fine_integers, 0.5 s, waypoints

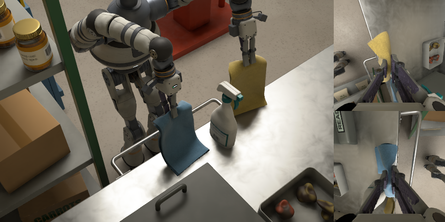R 541 -180 1075, 23 -2 -97, -97 0 -22, 9. L 547 138 1126, 36 -3 -93, 91 -22 36, 8. Camera 1198 -656 2027, -53 37 -76, 60 80 -3
54094,-18036,107493,-21110,21069,-2590,850,54699,13840,112624,22410,17837,3874,770

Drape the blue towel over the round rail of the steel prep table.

51912,-22644,112493,-21373,21402,-1696,463,51734,4829,115624,20880,19032,4145,415
